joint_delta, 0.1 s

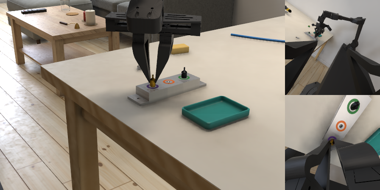R joints 38 37 72 0 71 168, 460 -156 40, -1 -1 -100, 76 -64 -1, 9. L joints 48 -23 152 142 38 46, 241 154 226, 33 -94 -12, -89 -35 29, 66. Camera 132 -674 275, 47 79 -40, 86 -51 0

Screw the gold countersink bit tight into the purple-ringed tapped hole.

R500500500500499500513
